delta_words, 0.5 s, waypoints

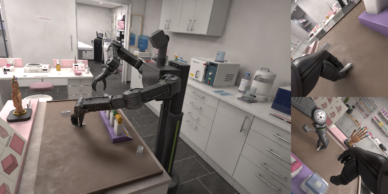R -277 399 1123, 1 100 0, -86 0 -51, 49, tips 12 9 104, 18 70 105, 3 70 105, -10 71 103, -24 74 92. L -359 588 950, 0 100 0, 60 0 -80, 8, tips 13 -27 105, 18 -48 107, 3 -48 106, -11 -45 102, -24 -46 92. Base. Camera 1452, 4 35 93, 99 -10 0

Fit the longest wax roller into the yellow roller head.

R left 112 down 74 near 22 cw 1 open 26t500487500i500513500m500513500r500513500l500510496 L right 42 up 45 near 17 ccw 12 close 8t501483494i498510496m500505497r500503500l500504500 B500500501
